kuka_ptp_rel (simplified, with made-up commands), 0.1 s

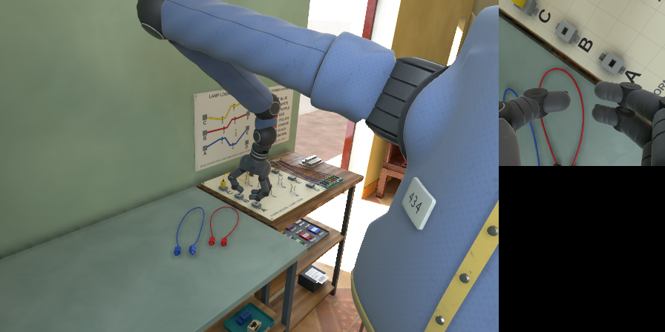R joints 108 32 115 120 54 -21 -39, 288 -827 89, 17 -25 -95, -92 29 -25, 25, tips 0 -25 159, 15 23 160, -15 23 161. Torso joints 743. Base. Camera 399 287 684, -10 -91 -40, -100 9 5

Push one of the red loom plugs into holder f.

PTP_REL {A1 1.11, A2 1.04, A3 0.17, A4 -1.69, A5 2.69, A6 6.87, A7 3.17}
